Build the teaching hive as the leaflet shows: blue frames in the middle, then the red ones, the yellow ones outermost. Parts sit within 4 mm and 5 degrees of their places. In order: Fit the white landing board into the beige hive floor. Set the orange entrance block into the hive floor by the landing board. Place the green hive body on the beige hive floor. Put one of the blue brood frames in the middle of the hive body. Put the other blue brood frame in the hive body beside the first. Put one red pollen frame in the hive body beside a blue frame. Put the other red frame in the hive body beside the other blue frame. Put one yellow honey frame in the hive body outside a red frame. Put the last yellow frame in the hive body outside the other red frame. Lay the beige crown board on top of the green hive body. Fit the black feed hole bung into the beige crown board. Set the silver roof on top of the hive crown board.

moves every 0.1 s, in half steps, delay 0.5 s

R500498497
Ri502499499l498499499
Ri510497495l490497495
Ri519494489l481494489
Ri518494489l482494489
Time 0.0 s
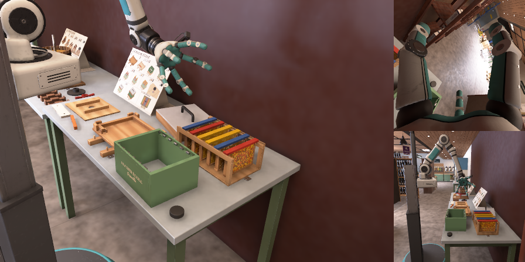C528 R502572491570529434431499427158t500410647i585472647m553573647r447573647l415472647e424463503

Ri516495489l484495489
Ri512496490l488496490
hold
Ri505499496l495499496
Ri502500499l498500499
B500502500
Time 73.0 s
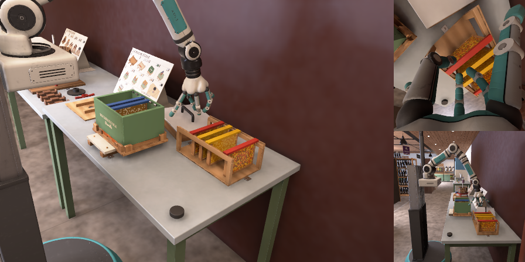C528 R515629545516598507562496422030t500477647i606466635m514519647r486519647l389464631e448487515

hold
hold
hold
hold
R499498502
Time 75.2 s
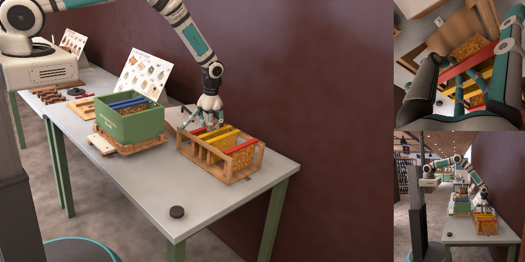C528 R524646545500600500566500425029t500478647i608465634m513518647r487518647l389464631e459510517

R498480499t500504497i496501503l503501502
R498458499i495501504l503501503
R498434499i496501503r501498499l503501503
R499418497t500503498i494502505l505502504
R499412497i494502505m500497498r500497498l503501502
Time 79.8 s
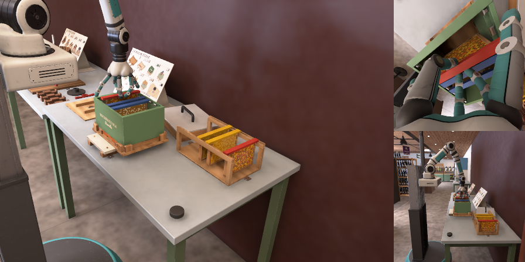C528 R428627575500600500566500425021t500482646i602467638m511515647r489515647l399467638e409471538

R501504498
R503510499
R503512499500498500500
R501512498
R499512497
R499510497t500503499m500498499r500498499
R501504498t500501500m500499500r500499500
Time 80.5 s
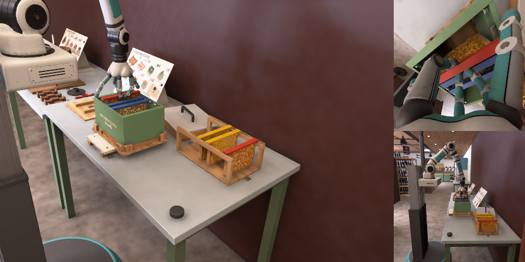C528 R428628575500600500566500425021t500482646i602467638m511515647r489515647l399467638e409471538

Rt500499500m500501500r500501500
Rm501501500r499501500
Rm501502500r499502500
Rt500499499m502502500
Rr499502500
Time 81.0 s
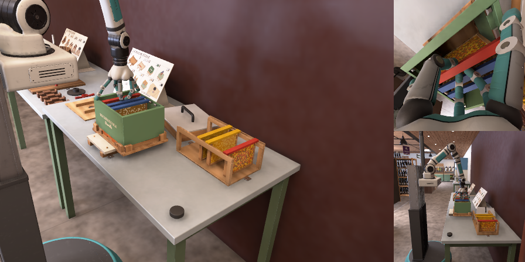C528 R428631575500600500566500425020t500481647i603467638m511514646r489514647l398467637e410474541

Rl502500501
Rm502502501r498502501
Ri498500501r498503501l502500502
Rm502503501l503500502
R500498496t500498500m503505501r497505501
R503484493503502499500r497505501
R512470488506502496500i498500501m503505501r497505501l503501502
R534462478512502492500i500500501m501503501l500501500
R558464465518504489500i505499497m499500500r500501500l495499497
R576466456523506484500i508498494r501499500l491497494
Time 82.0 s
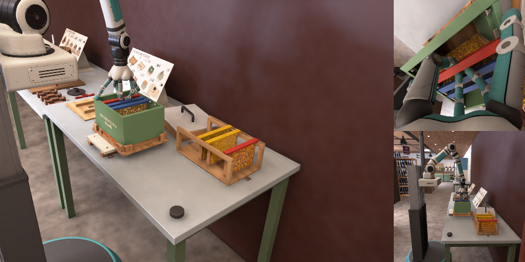C528 R428631575500600500566500425024t500479646i603467638m513516646r488515646l397467637e411474541

R584468453523506480500i508498493l490497492
R585472454522506477500i504499496m499499500r501498500l492497494
R584474453521506474500i504499497
R587474450516506474500l497499497
R592476448512508475500
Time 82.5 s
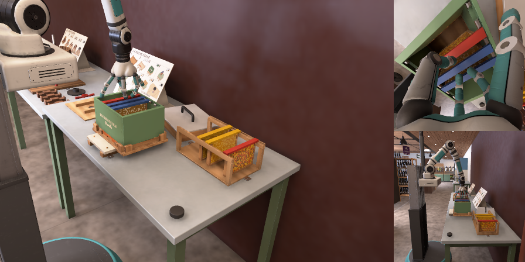C528 R436624571505599509565503424033t500477646i603466638m515521647r485521647l400467639e412468532

R594482449506508478500i504499497l499500499
R594488449500506485500i504499496
R594494449496506489500i504499496
R594498449493504490500i503499497
R594504449491504491500
